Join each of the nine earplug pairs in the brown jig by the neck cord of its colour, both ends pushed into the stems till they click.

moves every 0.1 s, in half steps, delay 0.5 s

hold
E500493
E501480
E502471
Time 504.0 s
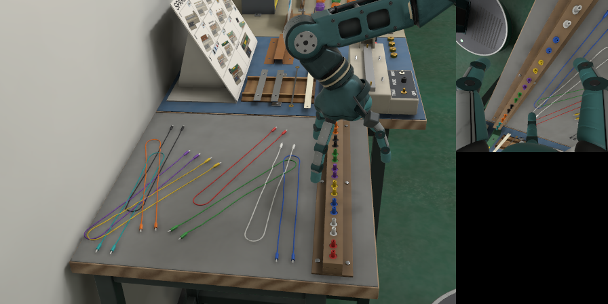C533 R546650466500600500401500516148t500416653i573542653m427542653e589567469

E502474
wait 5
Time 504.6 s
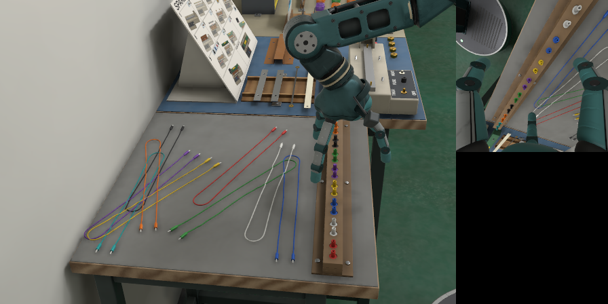C533 R546650465500600500401500516148t500416653i573542653m427542653e589567469

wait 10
R500500500500500502500t500502500i499499500m501499500
R498502500t500507500i494497500m506497500
Rt500512500i490494500m510494500
Rt500511500i490494500m510494500
Rt500508500i491495500m509495500
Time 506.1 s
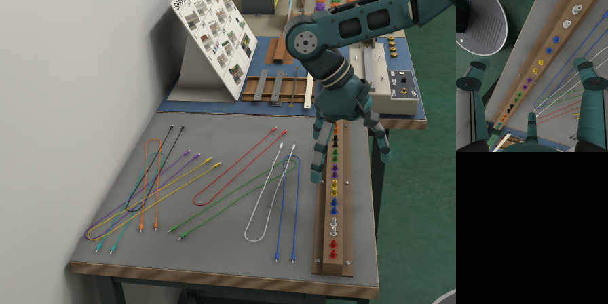C533 R546650465500600500401500516148t500416653i573542653m427542653e589567469

Rt500505500i491495500m509495500
Rt500504500i491495500m509495500
R482496503501504506500t500506500i491495500m509495500
R460492505504512512500t500507500i491495500m509495500
